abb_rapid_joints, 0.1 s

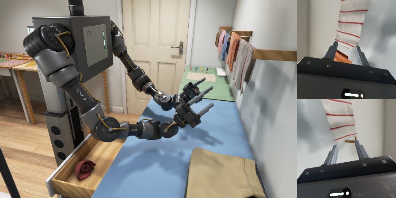R joints 29 5 -55 63 56 34 -66, 660 -90 1068, 69 17 70, -71 3 70, 50. L joints 28 9 -48 65 42 39 -67, 671 118 1066, 67 -28 69, 71 -2 -70, 50. Torso joints 814. Base. Camera 594 -847 1410, -21 88 -42, 97 24 0
T_ROB_R: MoveAbsJ [29.5,4.5,-55.2,62.6,56.5,33.8,-66.4], vmax, fine, tool0;
T_ROB_R: g_MoveTo 49.7;
T_ROB_L: MoveAbsJ [28.2,9.4,-47.5,65.4,42.4,39.3,-66.8], vmax, fine, tool0;
T_ROB_L: g_MoveTo 50.0;
Set_torso [814.1];
Set_base [0.0,0.0,0.0];

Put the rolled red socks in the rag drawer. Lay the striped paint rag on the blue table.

T_ROB_R: MoveAbsJ [29.3,4.9,-55.5,63.6,56.6,33.4,-66.8], vmax, fine, tool0;
T_ROB_L: MoveAbsJ [28.0,9.7,-47.8,66.3,42.5,38.9,-67.1], vmax, fine, tool0;
Set_base [40.6,0.1,0.1];
